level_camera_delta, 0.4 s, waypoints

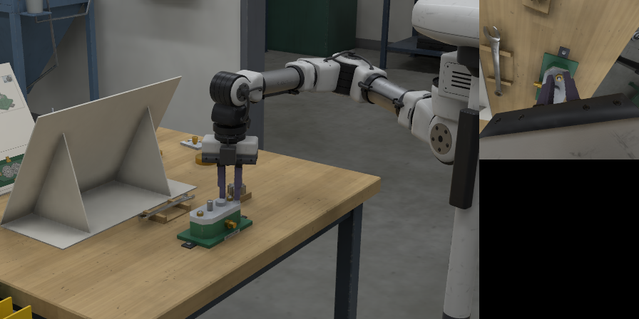R -18 613 1551, 0 100 0, 99 0 -11, 20. Base. Camera 683, 0 33 94, 100 0 0

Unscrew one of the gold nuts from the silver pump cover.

R499500500500500500480 B499500500
